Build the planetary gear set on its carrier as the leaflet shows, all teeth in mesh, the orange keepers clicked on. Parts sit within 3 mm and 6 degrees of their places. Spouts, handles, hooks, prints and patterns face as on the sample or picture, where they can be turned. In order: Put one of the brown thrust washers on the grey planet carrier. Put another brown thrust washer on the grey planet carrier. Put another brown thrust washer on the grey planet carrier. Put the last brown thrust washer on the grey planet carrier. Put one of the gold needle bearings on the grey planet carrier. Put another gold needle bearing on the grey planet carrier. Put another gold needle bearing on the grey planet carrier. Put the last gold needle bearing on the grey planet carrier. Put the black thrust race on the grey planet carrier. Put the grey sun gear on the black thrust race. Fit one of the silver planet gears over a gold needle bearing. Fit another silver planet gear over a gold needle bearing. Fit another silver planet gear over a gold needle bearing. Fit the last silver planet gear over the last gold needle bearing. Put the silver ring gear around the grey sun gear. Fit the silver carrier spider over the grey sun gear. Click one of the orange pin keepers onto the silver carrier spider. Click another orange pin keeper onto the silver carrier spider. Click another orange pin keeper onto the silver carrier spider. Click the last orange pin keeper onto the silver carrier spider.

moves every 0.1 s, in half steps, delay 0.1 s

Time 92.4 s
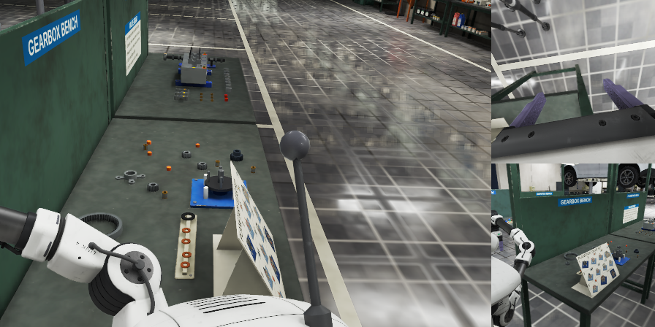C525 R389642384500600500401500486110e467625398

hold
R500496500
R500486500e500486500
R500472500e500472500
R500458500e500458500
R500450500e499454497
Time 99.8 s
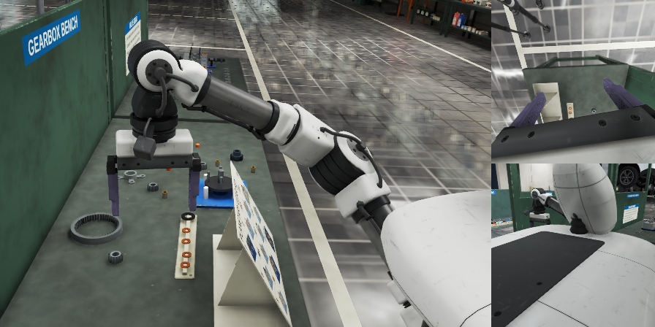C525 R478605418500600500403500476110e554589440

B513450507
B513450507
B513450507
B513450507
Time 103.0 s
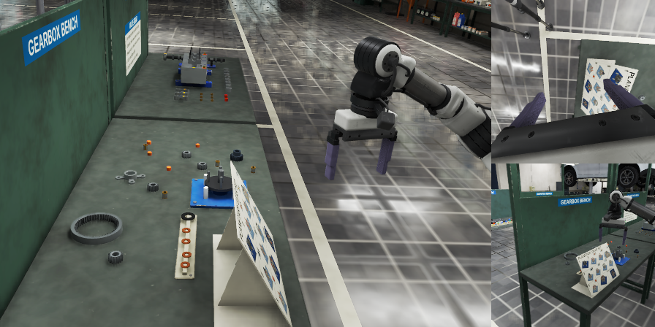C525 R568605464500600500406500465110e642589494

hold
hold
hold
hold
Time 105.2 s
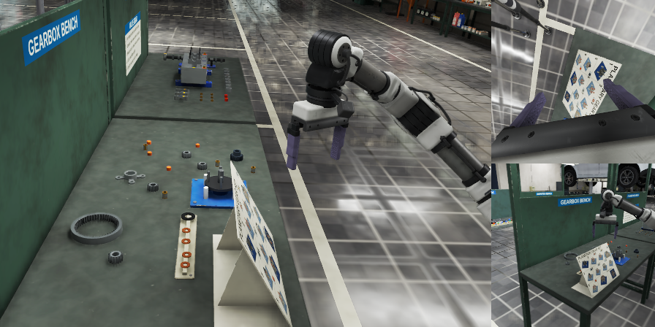C525 R547605476501600500418500443110e611589524

B573477554
B575476554
B576476555
B577476555
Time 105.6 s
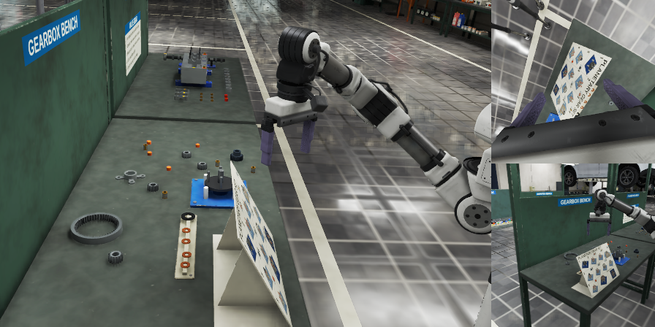C525 R533605481501600500427500432110e589589538

B577477556
B576477556
B575477555
B573477553
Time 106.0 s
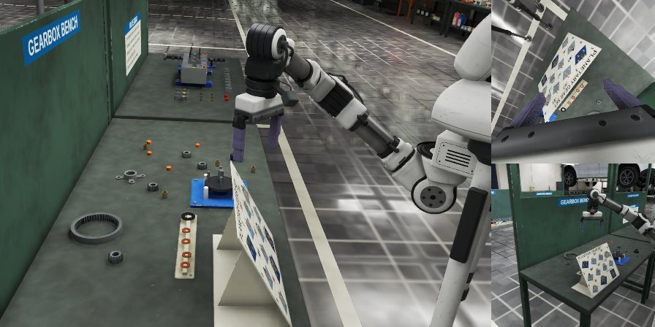C525 R517605484501600500438500421110e564589549

B571477552
B568478550
B565479548
B561480545
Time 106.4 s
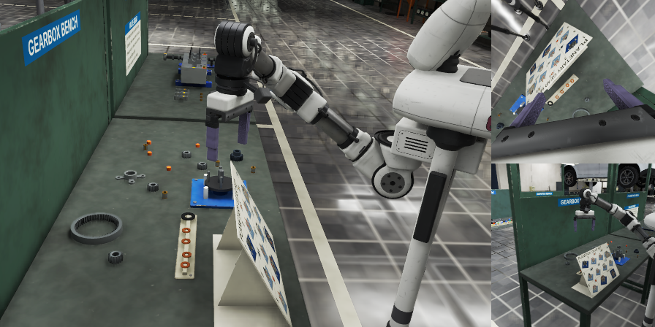C525 R502605484501600500451500413110e539589555

B558481542
B553483539
B548484535
B543486532
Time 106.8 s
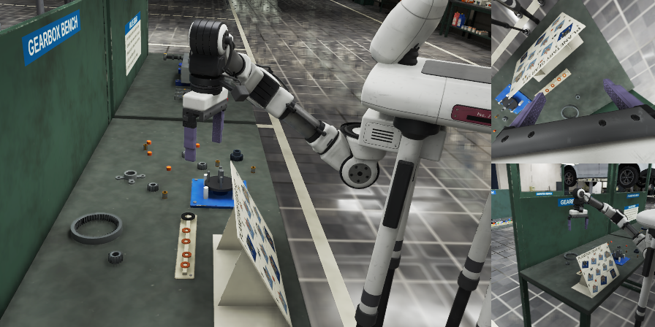C525 R490605483501600500461500408110e518589558

B538487528
B532489524
B526491519
B520493514
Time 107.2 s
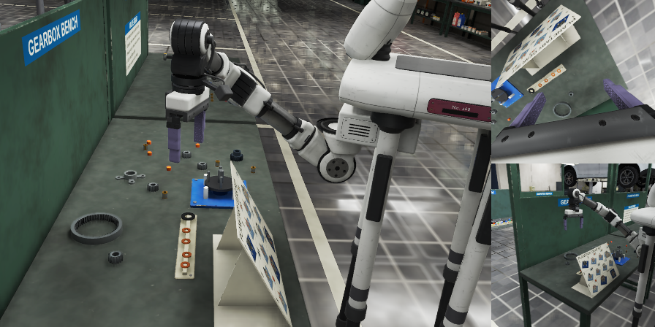C525 R482605481501600500469500405110e504589558

B514495510
B508497506
hold
hold
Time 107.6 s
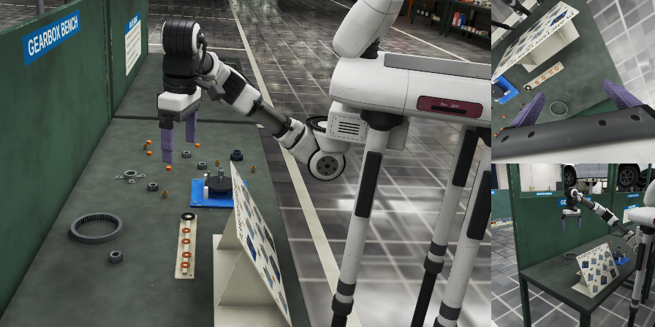C525 R479605480501600500472500404110e498589558

hold
hold
hold
R503500520500502500460
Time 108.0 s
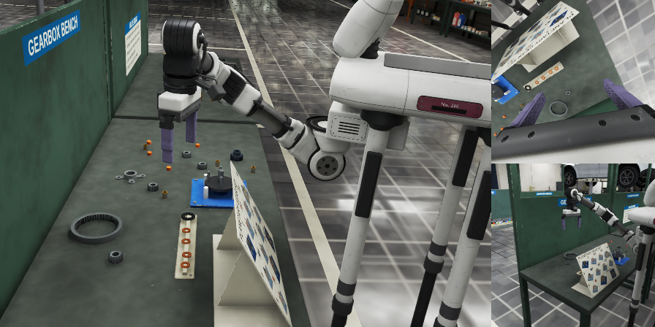C525 R479605480501600500472500404110e498589558

R503500545500508500460
R505498574500520500460
R507500590500532500500
R508504598500538500460
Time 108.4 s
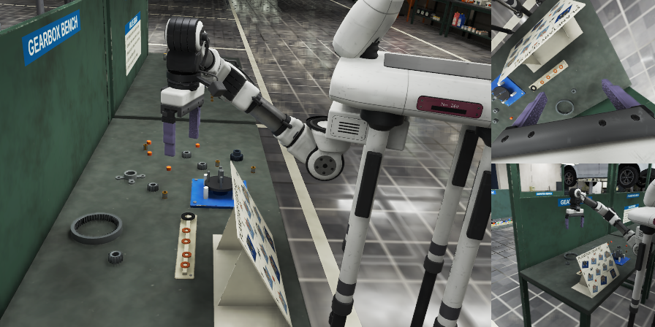C525 R479605490500600500463500407097e498588566

R509514596499540498460
R507536584499540498462
R505558571500540500500
R503578555500540500500
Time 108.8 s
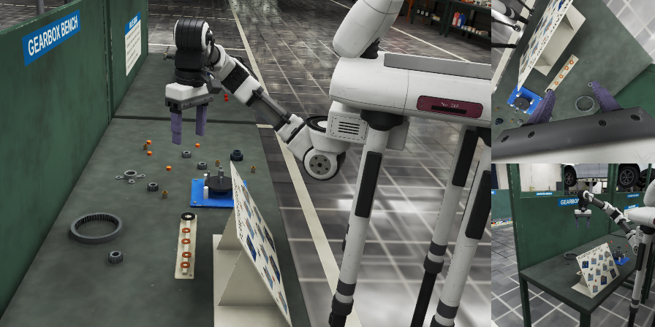C525 R481610508500600499439499420070e501589586

R504588542500540500500
R503594530500540497500
R502596523502540499500e491546542
R500598517500540500500e488550534
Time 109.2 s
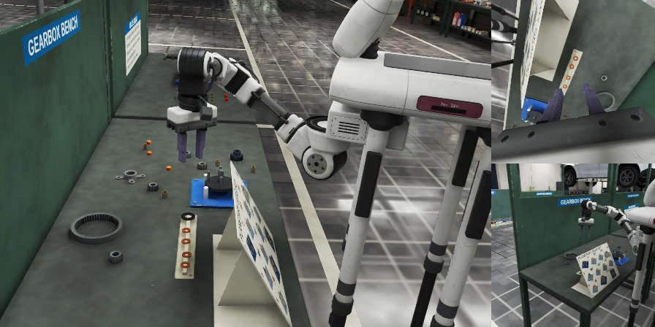C525 R482628516500600500420500441038e503594600

R501598514498538501500e493544530
R501598512500538500500
R502598509500540500500
R499598506500540500500
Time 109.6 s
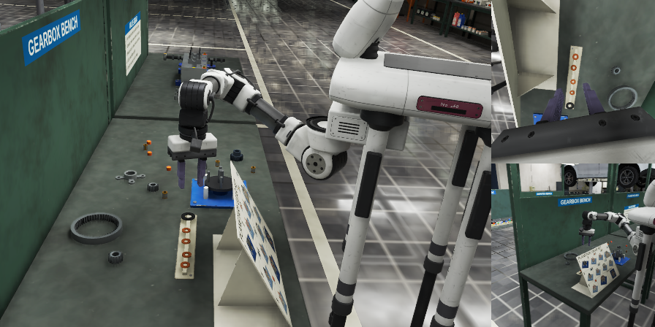C525 R482648519500600500407500464038e501603606

R501598504500538500500e488542514
R501592502500534500500e480558510
R501582502498526501500e483556507
R500560500498516501500
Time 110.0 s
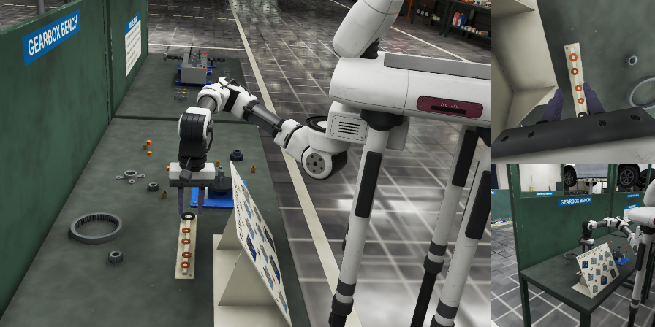C525 R482667520500600500401500489038e499610608

R500540500
R500522500
R500512500
R500504500
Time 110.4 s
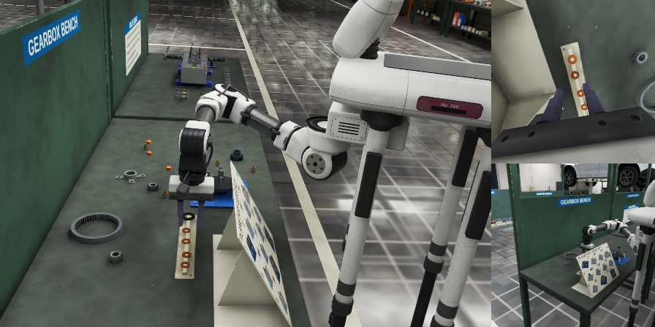C525 R482674520499600500400499494038e498616609

R500502500
hold
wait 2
R495516504
R490536507
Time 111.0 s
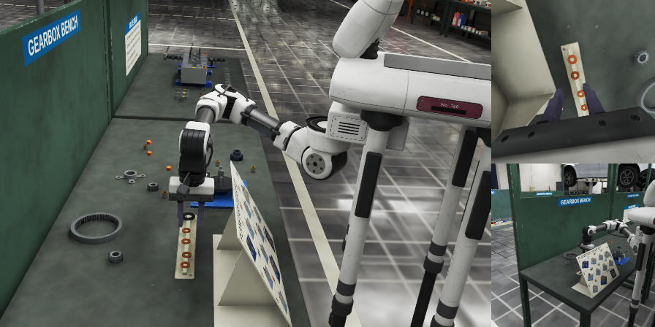C525 R482675520499600500400499494038e497616609

R490560507
R495568504
R500558500
R502540499
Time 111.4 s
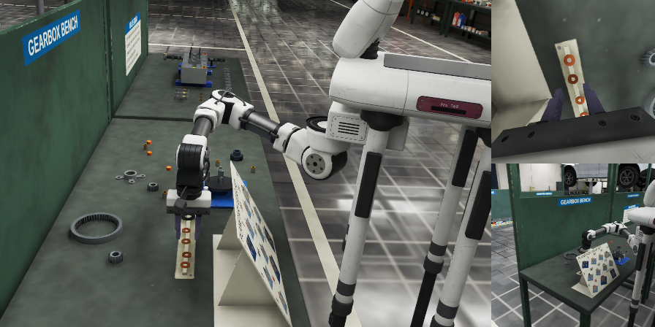C525 R480687521500600500400500494038e497621610

R500522500
R500512500
R500506500
hold
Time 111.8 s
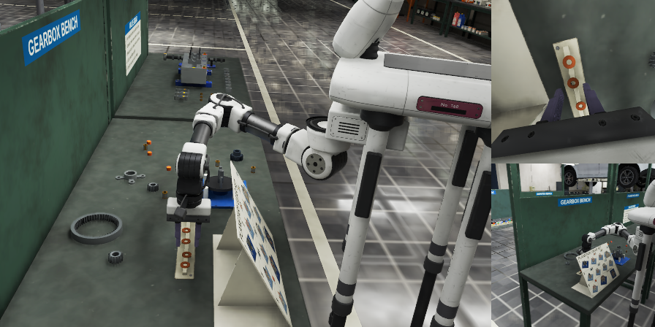C525 R480691521499600500400499494038e496623610

hold
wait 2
R500516500
R500532500
R500540500
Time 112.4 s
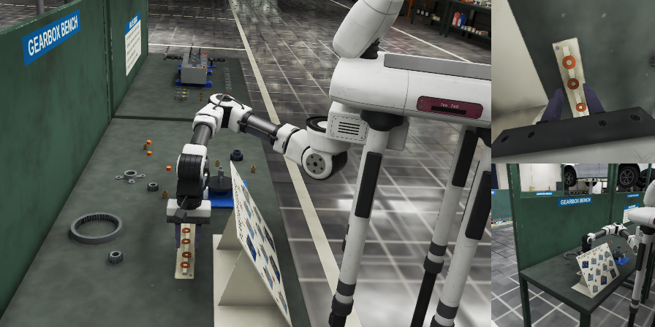C525 R481693521499600500400499494038e496624610

R500534500
R500522500
R500514500
hold
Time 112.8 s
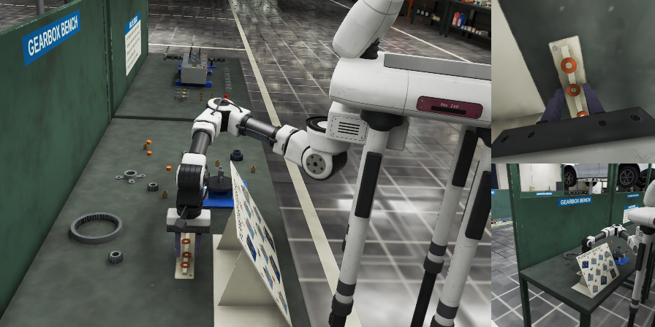C525 R480699521499600500400499494038e495627610

hold
hold
R500500500500500500481
hold
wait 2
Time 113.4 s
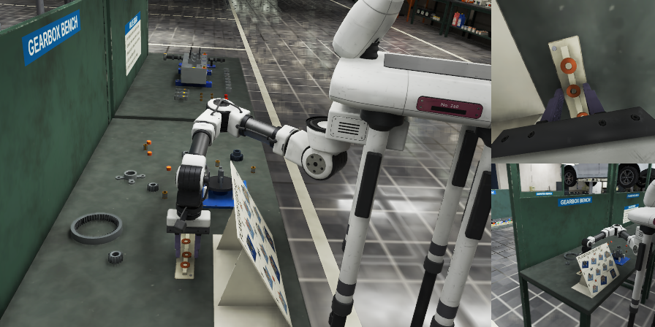C525 R480700521499600500400499494034e495628610

hold
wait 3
R500480500
R500458503
R498426511
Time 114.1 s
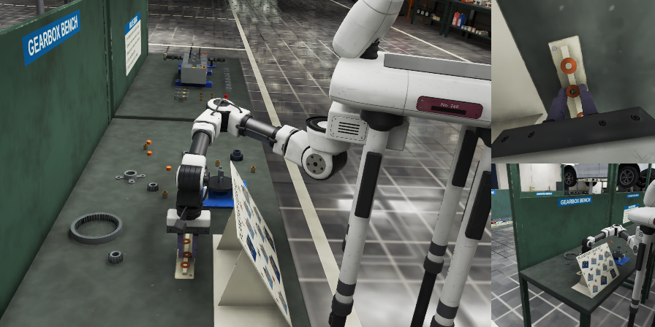C525 R480699521499600500400499494025e495627610

R498410524
R497412550
R497428577
R495452598
